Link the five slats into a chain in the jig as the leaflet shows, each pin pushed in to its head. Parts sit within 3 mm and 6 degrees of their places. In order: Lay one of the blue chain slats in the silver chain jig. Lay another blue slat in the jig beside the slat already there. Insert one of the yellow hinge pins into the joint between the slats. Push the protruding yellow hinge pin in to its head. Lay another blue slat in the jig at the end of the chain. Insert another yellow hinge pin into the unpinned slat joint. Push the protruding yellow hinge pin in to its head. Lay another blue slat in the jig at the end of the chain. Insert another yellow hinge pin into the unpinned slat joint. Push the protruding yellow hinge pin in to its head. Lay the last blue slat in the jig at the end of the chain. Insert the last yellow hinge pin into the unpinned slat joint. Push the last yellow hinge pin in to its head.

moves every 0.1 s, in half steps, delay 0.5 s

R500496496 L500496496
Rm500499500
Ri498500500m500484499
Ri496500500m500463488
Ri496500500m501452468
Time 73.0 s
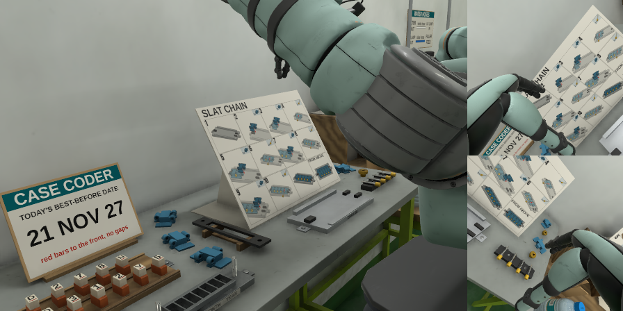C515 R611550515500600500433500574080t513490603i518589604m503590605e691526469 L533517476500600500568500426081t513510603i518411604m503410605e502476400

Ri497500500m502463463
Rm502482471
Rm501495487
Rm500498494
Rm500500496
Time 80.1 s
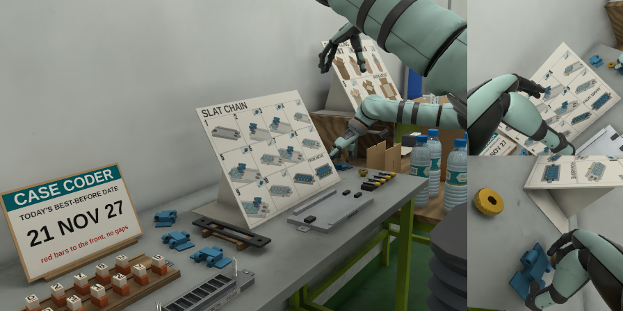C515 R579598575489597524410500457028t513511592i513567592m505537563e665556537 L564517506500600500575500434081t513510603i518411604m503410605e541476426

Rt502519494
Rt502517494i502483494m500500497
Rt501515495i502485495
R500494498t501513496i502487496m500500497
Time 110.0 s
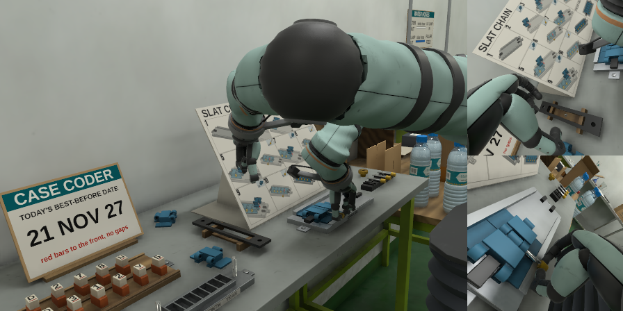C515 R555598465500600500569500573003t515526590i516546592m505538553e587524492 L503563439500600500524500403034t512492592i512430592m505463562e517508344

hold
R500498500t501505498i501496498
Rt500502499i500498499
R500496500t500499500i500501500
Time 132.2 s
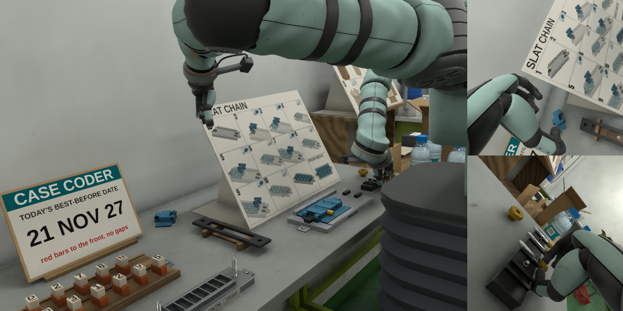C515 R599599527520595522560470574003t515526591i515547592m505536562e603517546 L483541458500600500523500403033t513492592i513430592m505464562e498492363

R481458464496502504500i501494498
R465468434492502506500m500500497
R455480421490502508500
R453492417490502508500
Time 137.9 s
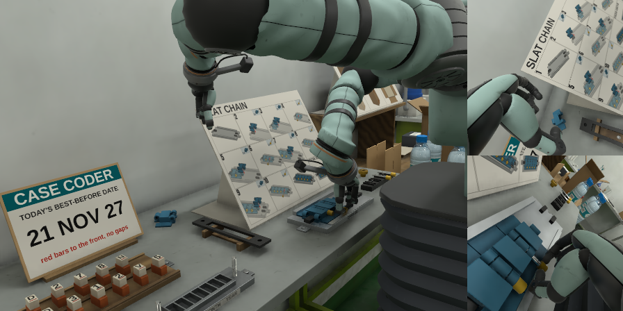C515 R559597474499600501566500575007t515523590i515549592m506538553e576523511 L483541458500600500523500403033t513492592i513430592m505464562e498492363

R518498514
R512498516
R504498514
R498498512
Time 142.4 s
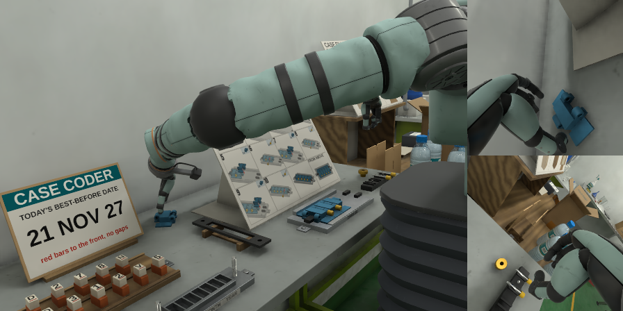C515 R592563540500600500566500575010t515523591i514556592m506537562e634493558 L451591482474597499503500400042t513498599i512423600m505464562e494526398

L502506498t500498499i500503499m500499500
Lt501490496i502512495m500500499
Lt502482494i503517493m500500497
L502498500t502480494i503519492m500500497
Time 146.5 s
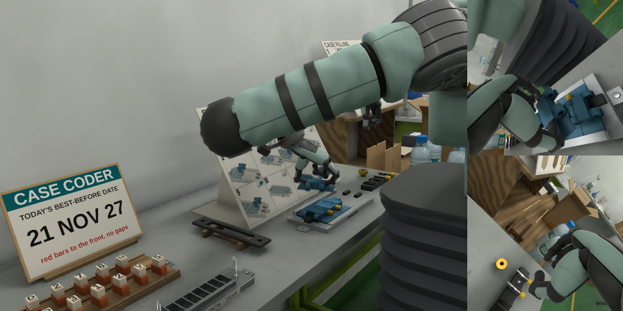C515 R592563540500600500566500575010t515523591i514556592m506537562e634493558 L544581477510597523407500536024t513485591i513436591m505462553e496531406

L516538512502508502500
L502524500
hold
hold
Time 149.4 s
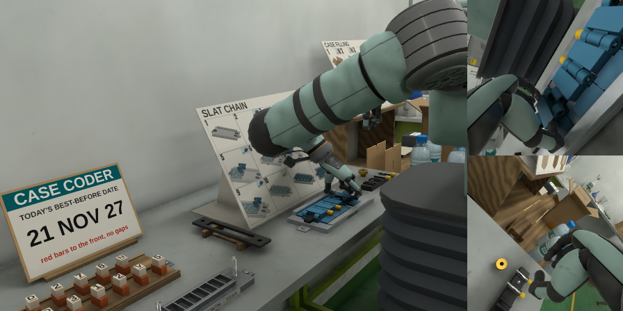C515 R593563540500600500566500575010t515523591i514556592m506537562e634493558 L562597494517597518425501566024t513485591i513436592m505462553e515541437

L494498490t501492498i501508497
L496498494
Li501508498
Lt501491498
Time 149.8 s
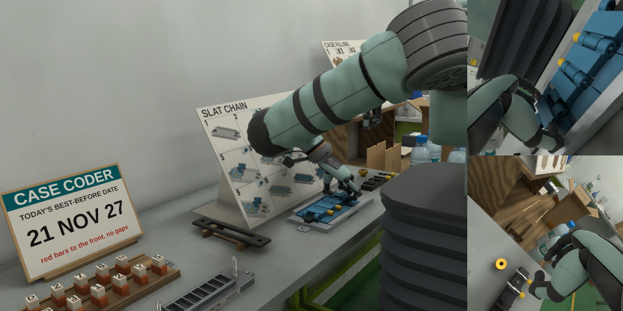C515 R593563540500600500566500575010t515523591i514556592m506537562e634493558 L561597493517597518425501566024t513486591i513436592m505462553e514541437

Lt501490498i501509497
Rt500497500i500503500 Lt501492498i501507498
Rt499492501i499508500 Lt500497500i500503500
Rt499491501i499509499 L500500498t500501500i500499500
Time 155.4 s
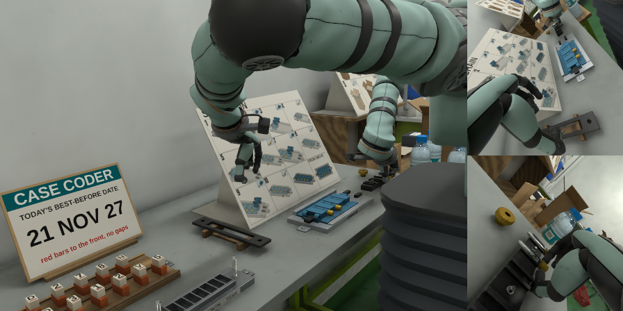C515 R605599533520596522560470575004t514525591i515548592m506537562e615519552 L503563439500600501463501407033t513492592i513429592m505463562e505495350

R498458490t500506498i501494497m500500497
R479458464496500504500i501494498
R463466437492502506500m500500497
R457480421492502508500 L502498500
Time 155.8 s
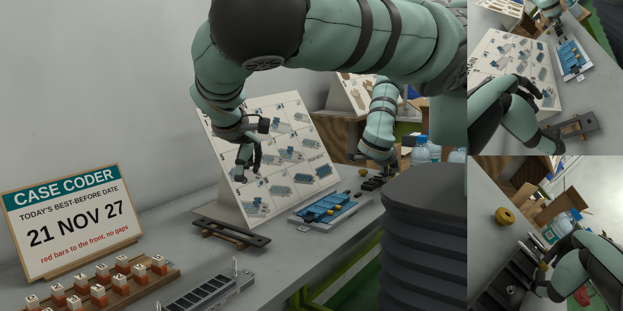C515 R605599533520596522560470574003t515525590i516546591m506537561e615519552 L503563439500600501463501407033t513492592i513429592m505463562e505495350

R453492415490502508500e439510459
R453496415490502508500m500500498e445516459
R455496415490502510500
R453496415488502510500
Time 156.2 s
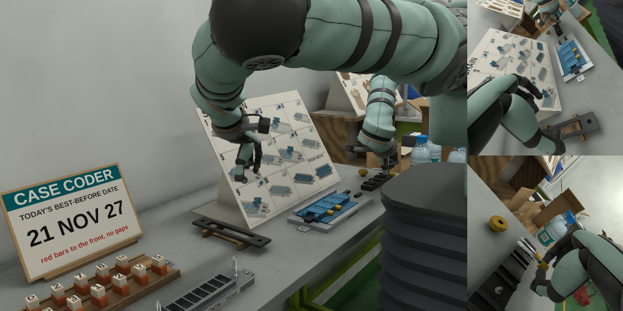C515 R603592530518596521560472575002t515526590i516546591m506537558e611513551 L503563439500600500463500407033t513492592i513429592m505463562e505495350

R453496415488502510500m500501498
R453498413490504510500
R453500413490502510500e461520445
R455508419490502510500e469530446
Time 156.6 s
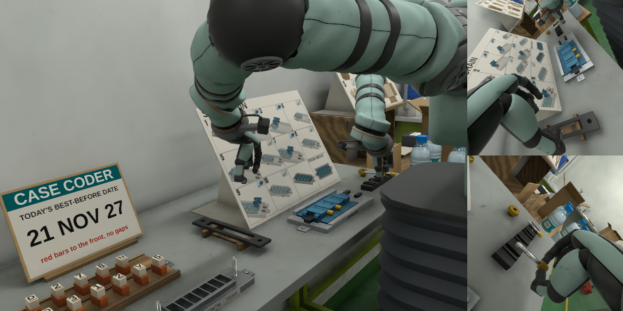C515 R592590511513598514562481576002t514526590i516546592m506537555e597514542 L503563439500600501463501407033t513492592i513429592m505463562e505496350

R461518429490502508500
R477530454492500506500
R492536480
R498524494
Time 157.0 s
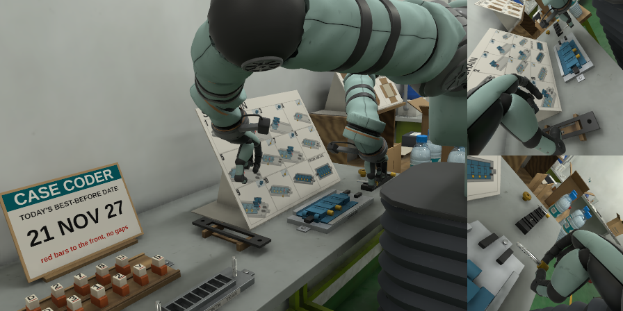C515 R581589492506600507565491575003t514526590i516546592m506538553e585515530 L503563439500600500463500407033t513492592i513429592m505463562e505496350

hold
hold
hold
R500500504502504504500
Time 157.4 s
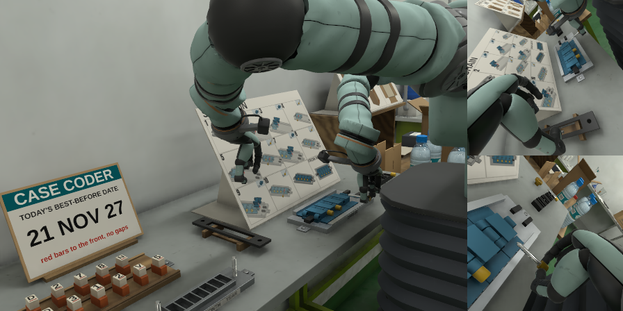C515 R573594476501600501566498575003t514526590i516546592m506538553e580522519 L503563439500600501463501407033t513492592i513429592m505463562e505496351

R496502506502506506500
R496500506502504504500
R498498504
R498496502
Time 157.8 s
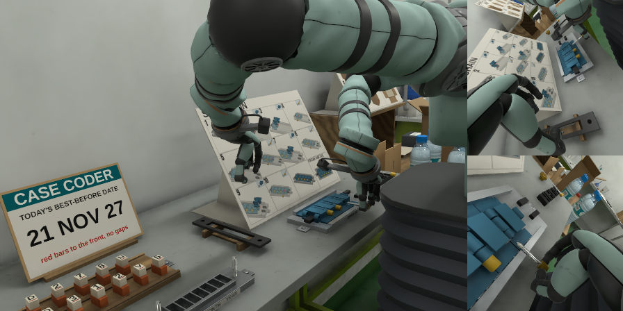C515 R572597476501600500566499575003t514526590i516546592m506538553e580525518 L503563439500600501463501407033t513492592i513429592m505463562e505496351

R498496502
R500498504
R500498504
R498498504
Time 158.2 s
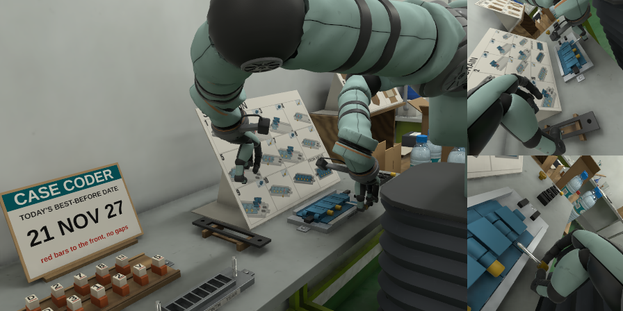C515 R571598477498600502568500573003t514526590i516546592m506538553e581526518 L503563439500600501463501407033t513492592i513429592m505463562e505496350

R498498504
hold
hold
hold
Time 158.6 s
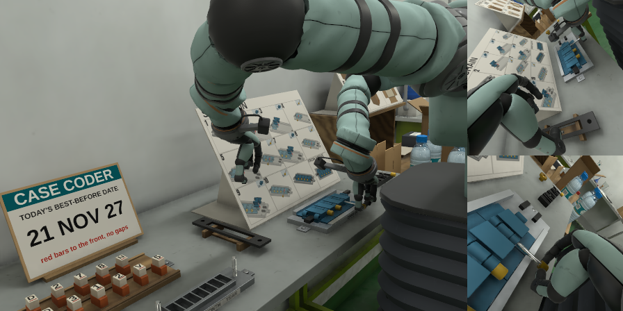C515 R570598477498600502568500573003t514526590i516546592m506538553e581525519 L503563439500600501463501407033t513492592i513429592m505463562e505496350

R498496502500502498500
R496496504498504498500
R496498506
R498498506
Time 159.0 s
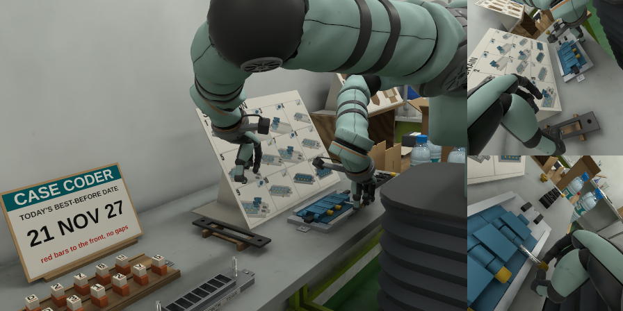C515 R569598478498600502568500573003t514526590i516546592m506538553e581525519 L503563439500600501463501407033t513492592i513429592m505463562e505496350

R498498504
R496498504
R494496506
R494496508
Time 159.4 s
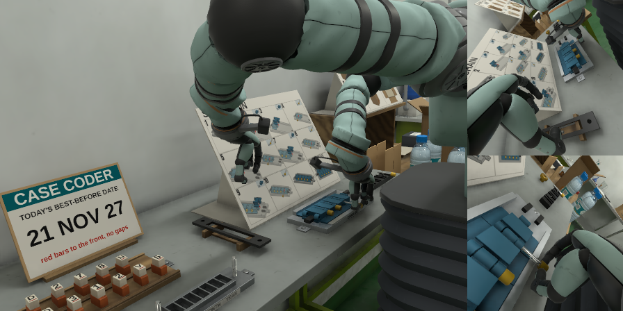C515 R568597478499600501569500572003t514526590i516546592m506538553e581525519 L503563439500600501463501407033t513492592i513429592m505463562e505496350

R496498508
R496498508
hold
hold
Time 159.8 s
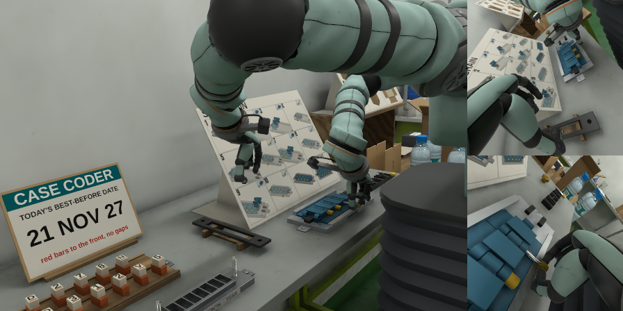C515 R567598479499600501569500572003t514526590i516546592m506538553e581525520 L503563439500600501463501407033t513492592i513429592m505463562e505496350

R502496500
hold
R502498500t501504498i501495497
R500498500t500502499i500498499
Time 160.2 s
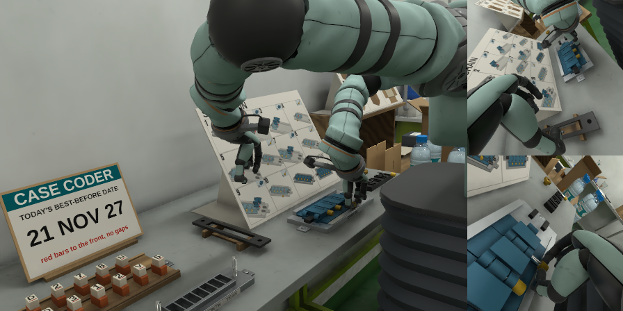C515 R566597481499600501569500572003t514526590i516546592m506538553e581525520 L503563439500600501463501407033t513492592i513429592m505463562e505496350

Rt500499500i500501500
R500498500t500498500i500501500
Rt500497500i500502500
Rt500497500i500502500
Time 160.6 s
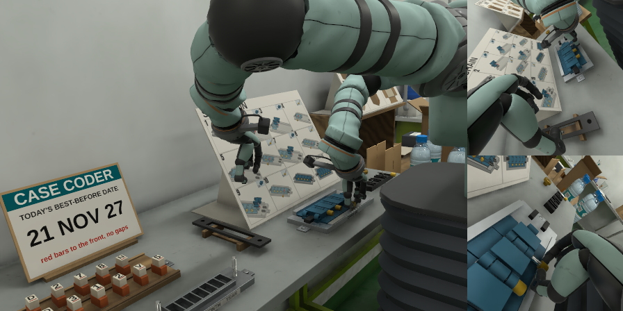C515 R565597481499600501569500572003t514526590i516546592m506538553e581525520 L503563439500600501463501407033t513492592i513429592m505463562e505496350

R506496498t499495500i499507499m500500501
R510496494t500497500i499508499m500499505
R512498492t500499500m500498506
R516498492t501502500m500499506
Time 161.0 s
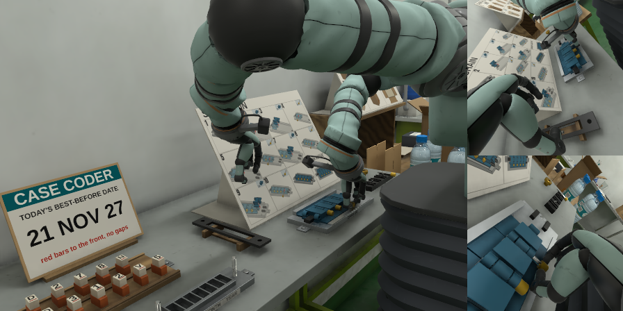C515 R565597481499600501569500572005t514525590i515547592m506538553e581525520 L503563439500600501463501407033t513492592i513429592m505463562e505496350

R520496492i500501500m500500505
R520496502t500502500
R518496512
R512498514m499500501
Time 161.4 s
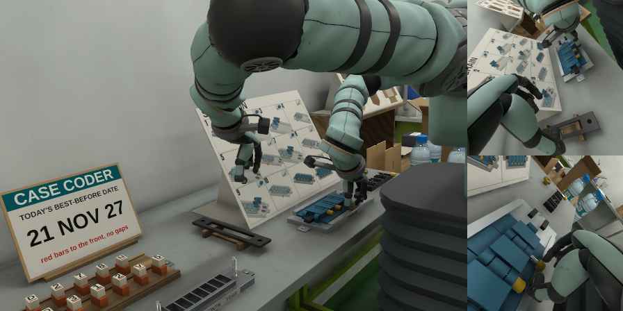C515 R566597480499600501569500572013t514520590i515554591m506537555e581525520 L503563439500600501463501407033t513492592i513429592m505463562e505496350

R504498514
R498498512
R492498510m500500501e506506504
R490496510
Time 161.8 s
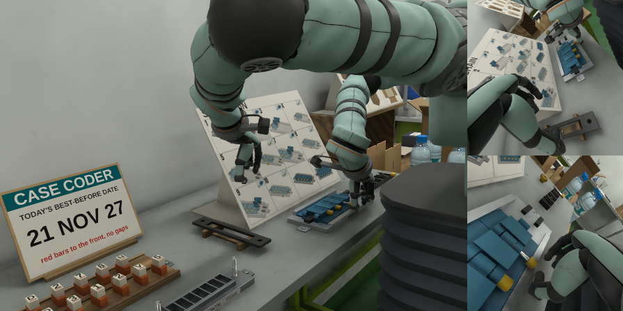C515 R569597480499600501569500572011t514522590i514556591m506536561e581525520 L503563439500600501463501407033t513492592i513429592m505463562e505496350

R490496512
R492498510
R492498510
hold
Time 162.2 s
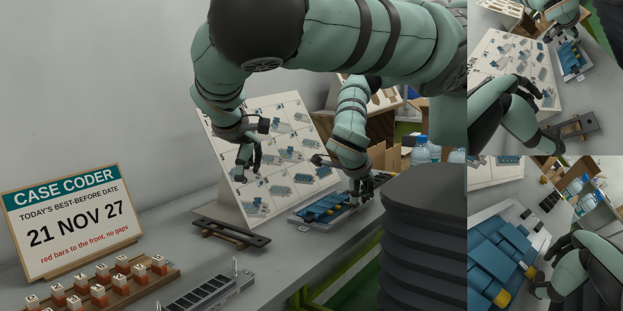C515 R569597483499600501569500572011t514523590i515556591m505536562e583524523 L503563439500600501463501407033t513492592i513429592m505463562e505496350

Rt501500500
Rt502500500
hold
R502494502t502496500i499503500
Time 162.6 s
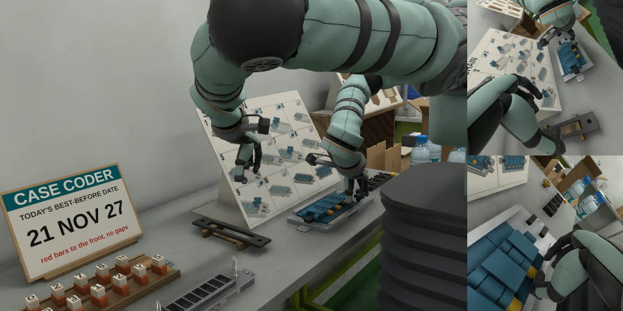C515 R567597485499600501569500572010t514523590i515556591m505536563e584525524 L503563439500600501463501407033t513492592i513429592m505463562e505496351

R504478500t502490501i499508500
R506460500500504500500t500483501i498513501
R508450512502516500500t502479505i499517507
R510448528502532502500t500485507i500511507
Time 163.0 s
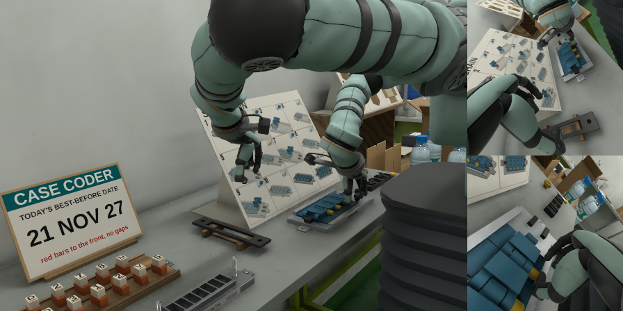C515 R567597485499600501569500572010t513523590i515556591m505536563e584525524 L503563439500600501463501407033t513492592i513429592m505463562e505496351

R519464544502548502500t499493506i500508506
R525484552504560502500t498500504
R527492554506564502500
R527494554506564500500e549496549
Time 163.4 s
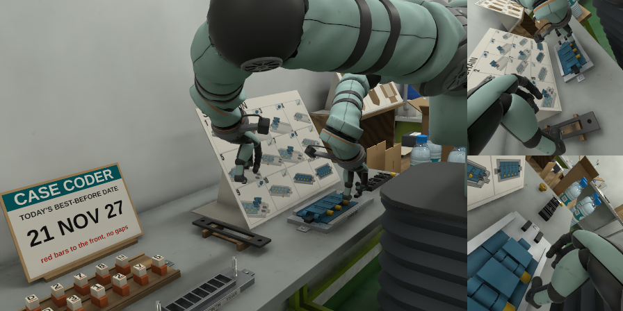C515 R567591486499600501571500570027t514511592i513566592m505536563e583521525 L503563439500600501463501407033t513492592i513429592m505463562e505496351

R527496554506564500500
R525496552506564500500
R525494552506564498500
R527494554504564498500
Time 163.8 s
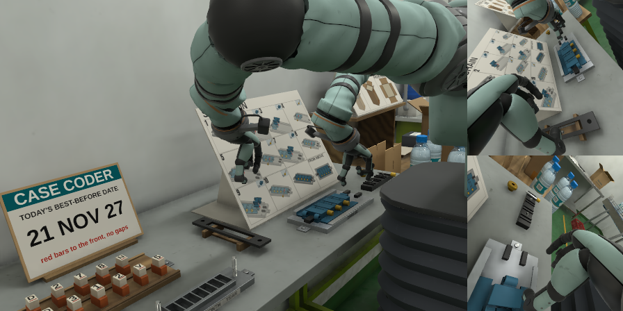C515 R571585496498600505593501537043t513501598i513576599m505536563e588512534 L503563439500600501463501407033t513492592i513429592m505463562e505496351

R527496554504564498500
R525496554506564498500
R525496554506564498500
R525496554504562496500
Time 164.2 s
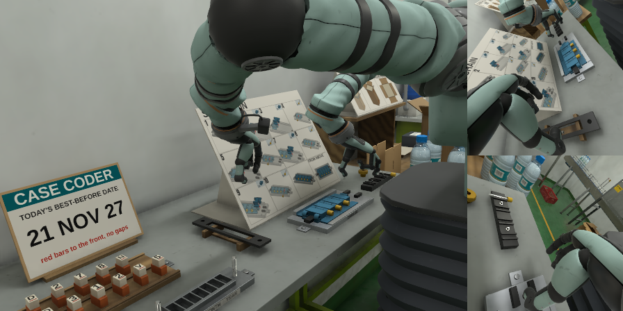C515 R576585508501600510599500488042t513502599i513577600m505536563e600511545 L503563439500600501463501407033t513492592i513429592m505463562e505496350

R525496556504562496500
R525494554504564496500
R527494554502564496500
R525496554502562496500
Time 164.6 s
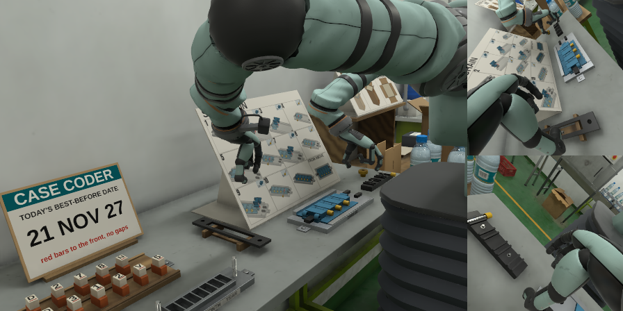C515 R582584520508599511581500441042t513502599i513577600m505536563e614509553 L503563439500600501463501407033t513492592i513429592m505463562e505496350

R519496554502562494500
R511496552500564494500e538490503
R501496548500564494500
R489496548500564494500
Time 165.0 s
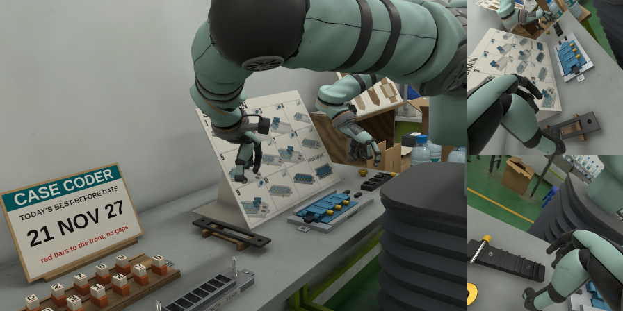C515 R587583532516598508543500410042t513502599i513577600m505536563e628507558 L503563439500600501463501407033t513492592i513429592m505463562e505496350

R477498544500562496500e520518500
R467498542500562496500e520532498
R461498541498564496500e514540498
R459498539498564496500e514540496
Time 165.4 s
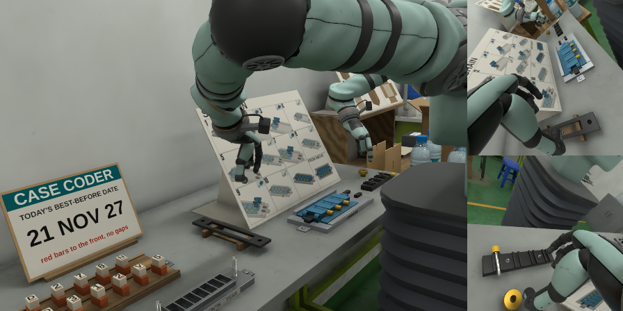C515 R590583544522597498494500400042t513502599i513577600m505536563e640505559 L503563439500600501463501407033t513492592i513429592m505463562e505496350

R459498539498564498500e512540496
R459498539498564498500e514534494
R459498539496564498500e510530494
R459498537496564500500e508522496
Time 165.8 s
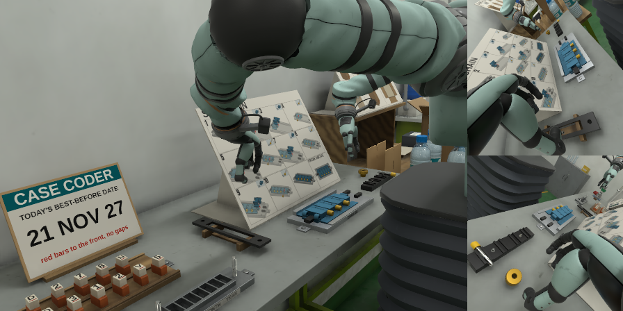C515 R584583554523596486448500415042t513502599i513577600m505536563e645508559 L503563439500600501463501407033t513492592i513429592m505463562e505496350

R459498537498564500500
R459498537496564500500
R459496537496564502500
R459496537498564502500
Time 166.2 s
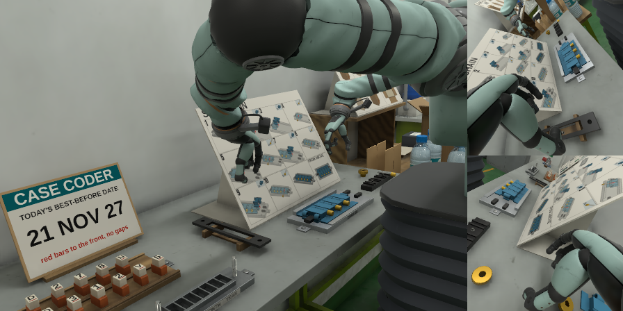C515 R574583563516595473413501451042t513502599i513577600m505536563e647516558 L503563439500600501463500407033t513492592i513429592m505463562e505496350

R459498537496564502500
R458498535496566504500
R458498533498566502500e466458506
R460498533498562502500e448444505
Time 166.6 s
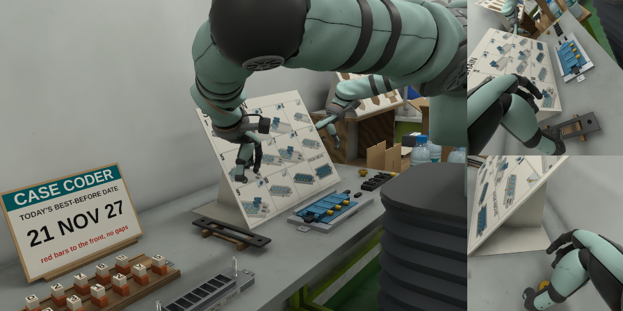C515 R564583571501593465400501498042t513502599i513577600m505536563e648519558 L503563439500600500463500407033t513492592i513429592m505463562e505496350

R464504527500552504500
R472510520500542504500e432450495
R476512518500536502500e446484495
R482522514500526502500e472520494
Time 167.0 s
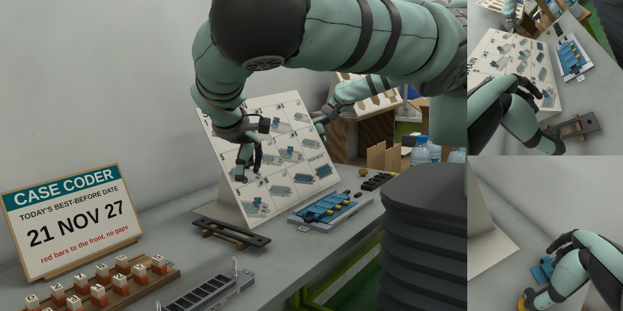C515 R555583580482592465412501547042t513502599i513577600m505536563e646516558 L503563439500600500463500407033t513492592i513429592m505463562e505496350

R490536508502516502500e482544496
R496530500e492536496
R500512498
R502500498500500500500
